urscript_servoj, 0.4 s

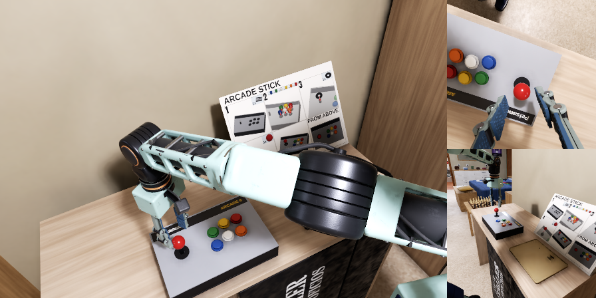R joints -80 63 -46 57 42 74 172, 355 565 155, 0 0 -100, -76 65 0, 50. Torso joints 344. Base. Camera -114 461 817, 74 -6 -67, -17 -98 -10
servoj([-1.3947, 1.1013, -0.7973, 0.9984, 0.7271, 1.2927, 3.0022])
rq_move(162)
set_torso([0.344])
set_base([0.000, 0.000, 0.0000])

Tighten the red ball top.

servoj([-1.4451, 0.9570, -0.7960, 1.1401, 0.6553, 1.2943, 2.7949])
rq_move(103)
